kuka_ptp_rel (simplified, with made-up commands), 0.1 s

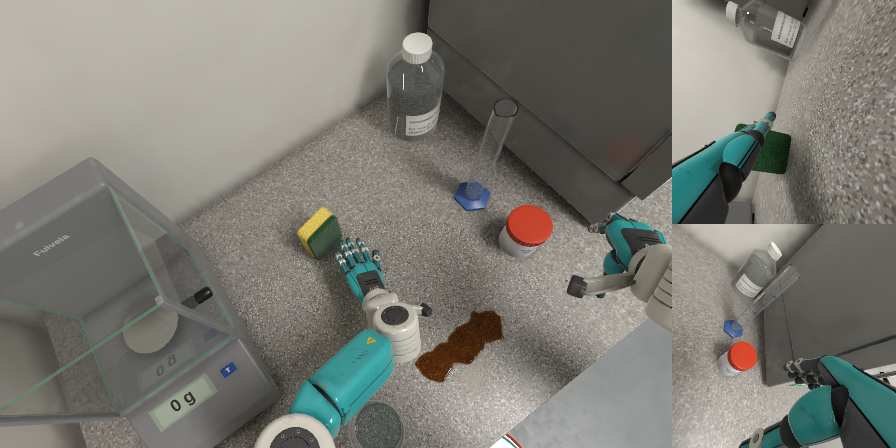R joints 119 4 -89 81 -102 88 -102, 379 63 217, 0 0 -100, 100 0 0, 63, tips 10 -8 81, 14 69 82, 3 70 83, -8 70 80, -19 69 68. L joints 98 78 -120 111 19 -63 82, 364 351 28, 13 37 -92, -89 -37 -27, 18, tips 37 -69 49, 18 -94 64, 2 -99 70, -11 -96 64, -26 -81 56. Torso joints 392. Camera 186 273 697, 37 19 -91, 18 -97 -13

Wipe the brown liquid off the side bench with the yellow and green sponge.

L: PTP_REL {A1 0.13, A2 0.23, A3 -0.26, A4 0.07, A5 -1.58, A6 0.69, A7 -3.23}
L: GRIP(18.6)
